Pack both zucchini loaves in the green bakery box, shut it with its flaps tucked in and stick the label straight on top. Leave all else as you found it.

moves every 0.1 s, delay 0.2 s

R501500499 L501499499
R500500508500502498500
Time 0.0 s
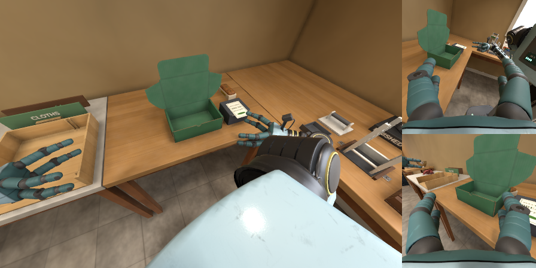C550 R542592335408507539540507591112t519434631i519566631m481566631r481434631e565606244 L420572288585507552552475419111t519566631i519434631m481434631r481566631e408600199 E456551

R500501521499506496500
R501502540498510493500
R502503555497514490500t500501500i500499500m500499500r500501500 L500500500
R504503566496517489500t500503501i500496502m500496502r500504502
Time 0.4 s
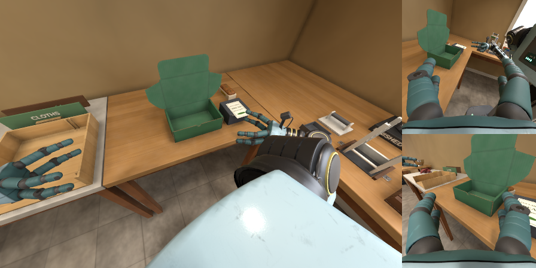C550 R542592340411511543544506589112t519434631i519566631m481566631r481434631e567607247 L420572288585507552552475419111t519566631i519434631m481434631r481566631e408600199 E456551

R506502570496518489500t500509503i500487504m500487504r500513504
R507502570495518489500t500504501i500494502m500494502r500506502
R508501569495518490500t500513503i500480504m500480504r500520504
R509500568494517490500t500500498i500503497m500503497r500497497
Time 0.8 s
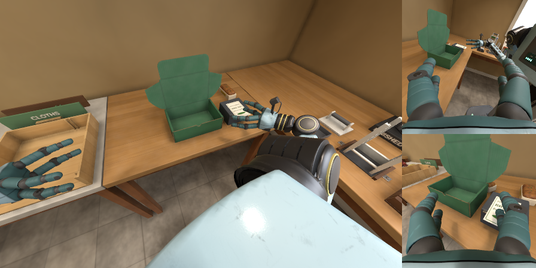C550 R543594362421523557559504580101t519440633i519558634m481558634r481442634e574608260 L420572288585507552552474419111t519566631i519434631m481434631r481566631e408600199 E456551

R510500568493517490500i500505497m500505497r500495497
R510500568492517490500t500497497i500508496m500508496r500492496
R509500568491517490500t500502499i500501498m500501498r500499498
R507499568489516490500t500504500i500498499m500498499r500502499
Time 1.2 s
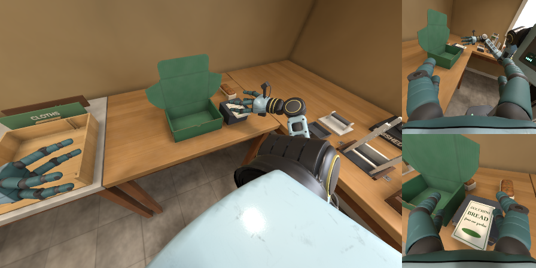C550 R546595384435536567573503569100t519442631i519558632m481558632r481442632e582605277 L420572288585507552552474419111t519566631i519434631m481434631r481566631e408600199 E456551

R505499568487516489500t500505500i500497500m500497500r500503500
R503499569484516488500i500496500m500496500r500504500
R500500570481516487500i500496500m500496500r500504500
R498502566480516487500t500504501i500494501m500494501r500506501
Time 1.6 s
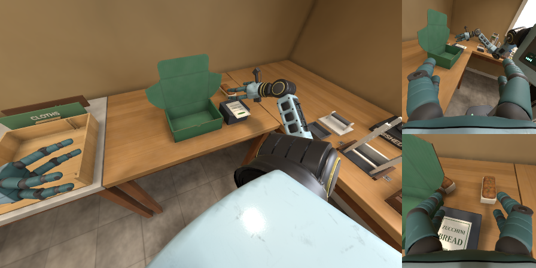C550 R547596407451552570583503556092t519447631i519556631m481556631r481445631e586596298 L420572288585507552552474419111t519566631i519434631m481434631r481566631e408600198 E456551

R496504560480514487500t500513500i500481501m500481501r500519501
R496507551481513488500t500504500i500495500m500495500r500505500
R500511539485511490500t500496499i500504499m500504499r500496499
R506512526490509493500e485452533
